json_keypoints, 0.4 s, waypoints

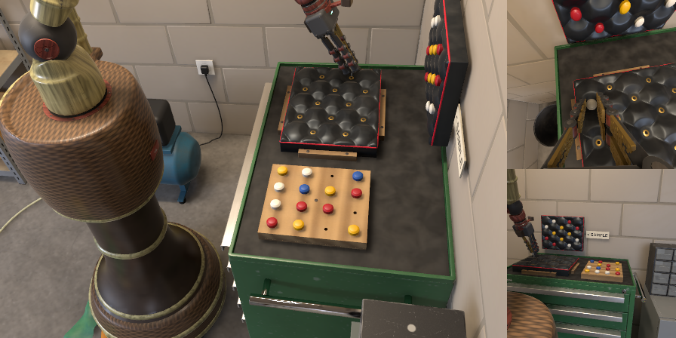R 731 217 61, 49 -7 -87, -15 -99 0, 22. Camera 770 -910 899, -20 64 -74, 98 18 -11
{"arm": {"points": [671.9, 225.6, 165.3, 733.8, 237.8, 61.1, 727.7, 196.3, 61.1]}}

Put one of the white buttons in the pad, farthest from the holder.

{"arm": {"points": [671.1, 225.4, 155.3, 731.5, 226.8, 51.2, 728.6, 207.0, 51.1]}}
